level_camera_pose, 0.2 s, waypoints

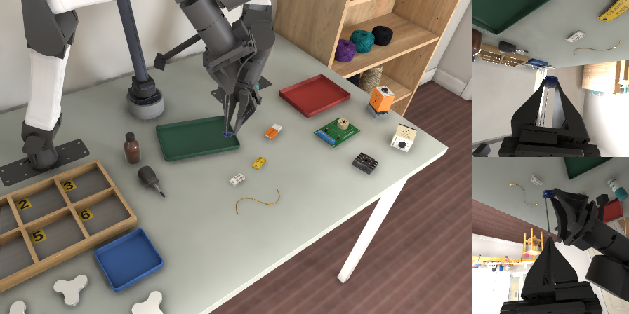R 21 464 656, 55 83 3, -7 1 100, 1. L 38 593 684, -33 55 -76, 91 -4 -42, 21. Camera 710, 6 71 70, 100 -8 0
R505616414555583503493501600001 L509648421467555424591496458021

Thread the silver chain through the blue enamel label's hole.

L510649421468556424591497459011
